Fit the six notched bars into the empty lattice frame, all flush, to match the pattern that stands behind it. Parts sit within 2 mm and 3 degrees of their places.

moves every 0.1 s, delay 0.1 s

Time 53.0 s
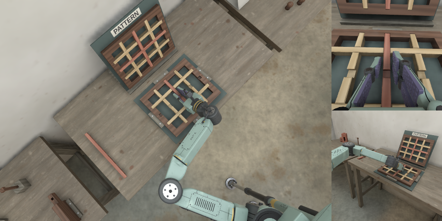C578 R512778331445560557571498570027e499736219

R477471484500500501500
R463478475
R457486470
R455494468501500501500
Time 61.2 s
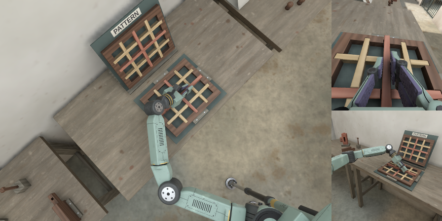C578 R522775337566554553569485429015e500753216

R500506500498500500500
R501505500
R501503501
R500502502
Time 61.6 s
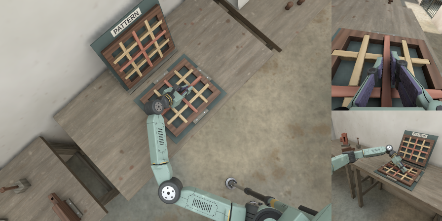C578 R522777337566554552569483430015e500753217

R498502503
R498503502503500503500
R500503499506500506500
R501504498508500508500
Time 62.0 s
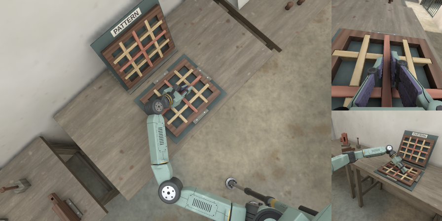C578 R522778337565555553569487429015e500753217

R501505498507500507500
R501504499505500505500
R501503500503500502500
hold
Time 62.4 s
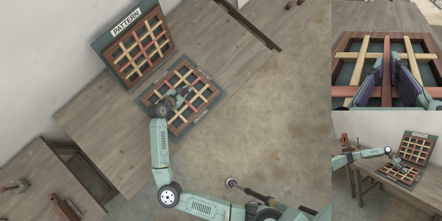C578 R522779337560555558570499428015e499755212

hold
R500500500
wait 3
R500500500500500500510
R500500500500500500508
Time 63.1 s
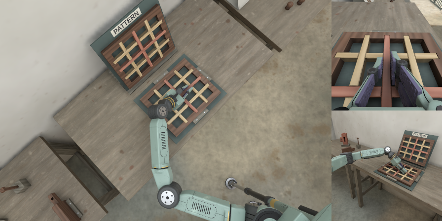C578 R522780336560555558570500428015e499756212

hold
hold
R500498500500500500505
R500487500
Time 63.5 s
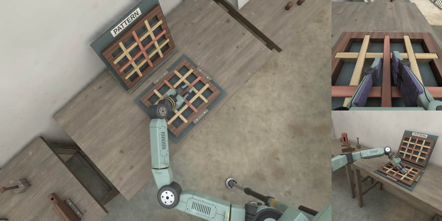C578 R522780336560555558570500428023e499756212

R501474498500500500526
R505462491
R508456482
R512457473
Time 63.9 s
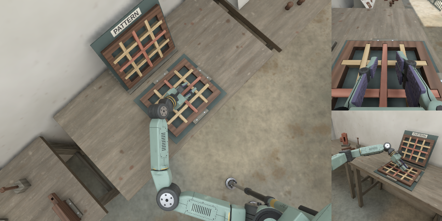C578 R524768334560555558570500429043e498751211

R514464469
R513474471
R509482479500501500500
R505491489
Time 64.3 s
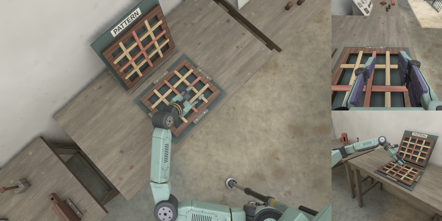C578 R529754322559555559570500429050e495744200

hold
hold
R500500500
hold
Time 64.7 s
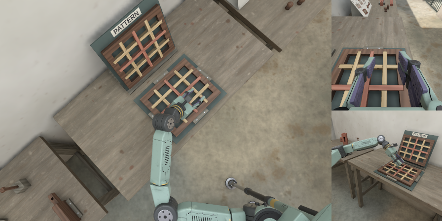C578 R529753321560555558570500428050e495743198

hold
hold
hold
hold
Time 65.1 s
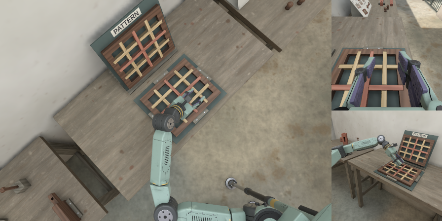C578 R529753320560555558570500428050e495744198

hold
hold
hold
hold
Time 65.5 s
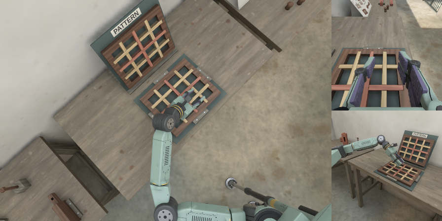C578 R529753320560555558570500428050e495744198

done
